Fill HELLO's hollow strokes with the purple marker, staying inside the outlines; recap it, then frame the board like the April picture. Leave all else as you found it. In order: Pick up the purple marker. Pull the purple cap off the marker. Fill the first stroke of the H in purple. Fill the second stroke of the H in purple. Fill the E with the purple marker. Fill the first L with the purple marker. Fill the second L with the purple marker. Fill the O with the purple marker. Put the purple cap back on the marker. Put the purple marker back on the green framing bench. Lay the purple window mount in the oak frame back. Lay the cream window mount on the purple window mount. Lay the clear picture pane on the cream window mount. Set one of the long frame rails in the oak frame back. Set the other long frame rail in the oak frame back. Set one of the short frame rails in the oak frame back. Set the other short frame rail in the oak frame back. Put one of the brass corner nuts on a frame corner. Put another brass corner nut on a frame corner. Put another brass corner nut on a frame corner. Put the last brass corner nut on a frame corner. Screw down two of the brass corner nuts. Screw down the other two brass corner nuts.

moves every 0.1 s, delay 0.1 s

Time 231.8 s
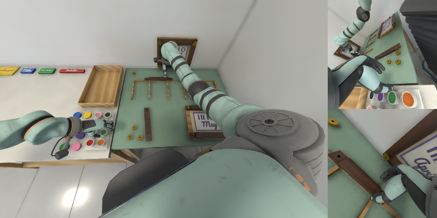C559 R507631401501596471498529596047t512510604i518569605m503569605e540586325 L439617290500600500419500441042t512488605i518433606m503434605e373536235 E473553

hold
hold
R500505496500499500500
R500511493
R500512493
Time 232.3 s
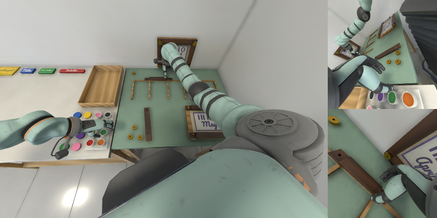C559 R507634400501596470497530595047t512510604i518569605m503569605e540588323 L439617290500600500419500441042t512488605i518433605m503434605e373536235 E473553

R500509495
R500505497
hold
hold
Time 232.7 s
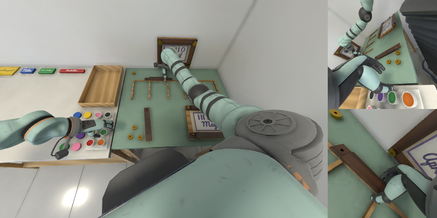C559 R506637399501596471497529596047t512510604i517569605m503569605e540589323 L439617290500600500419500441042t512488605i518433605m503434605e373536235 E473553

Rt500504500i500497500m500497500
R501499500t500509500i500492500m500492500
R501500500t500512500i500488500m500488500
R500500500t500502500i500497500m500497500
Rt501505499i500497499m500499499
Rt501511498i500495499m500499499
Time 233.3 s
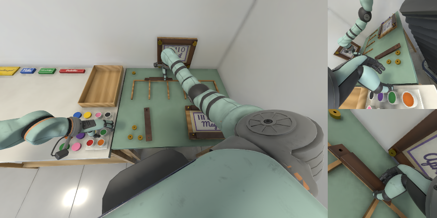C559 R506637399501596471497529596032t513517604i517561605m503562605e540588323 L439617290500600500419500441042t512488605i518433605m503434605e373536235 E473553

Rt502518495i500490497m500495498
Rt501516496i500489498
Rt501516496i500487497m500493499
hold
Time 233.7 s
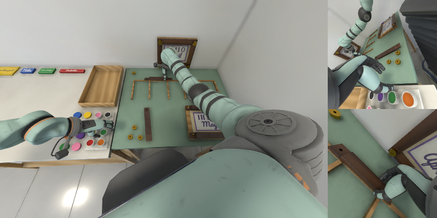C559 R506637399501596471497529596027t513520604i518559605m503560605e540588323 L439617290500600500419500441042t512488605i518433605m503434605e373536235 E473553

hold
Rt501517495i499488497
R501497499 L501498499e500504500
R501491499e497492500 L501492499e495521487
R501482499501500501500e494482498 L501484498e494535476
